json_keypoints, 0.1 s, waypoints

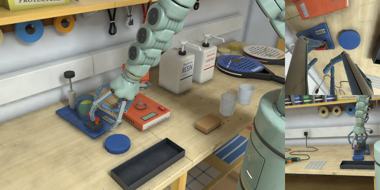R 593 -160 109, 45 -14 -88, 30 95 0, 95, tips 0 -54 191, -33 11 144, 31 43 191, -31 43 191, -62 -20 192. Camera 422 599 638, 5 -87 -49, -100 -7 1
{"arm": {"points": [539.3, -143.4, 215.1, 576.4, -214.6, 109.1, 610.6, -105.3, 109.6], "thumb": [0.0, -53.6, 191.2], "index": [-32.8, 10.6, 144.3], "middle": [31.5, 43.3, 191.3], "ring": [-31.3, 43.1, 191.5], "little": [-62.0, -20.1, 191.9]}}

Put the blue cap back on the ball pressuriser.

{"arm": {"points": [486.6, -82.1, 188.4, 529.1, -153.6, 84.5, 559.2, -42.6, 84.1], "thumb": [0.0, -55.0, 192.1], "index": [-32.8, 10.3, 144.2], "middle": [31.6, 43.2, 191.3], "ring": [-31.5, 43.1, 191.4], "little": [-61.8, -20.3, 191.9]}}
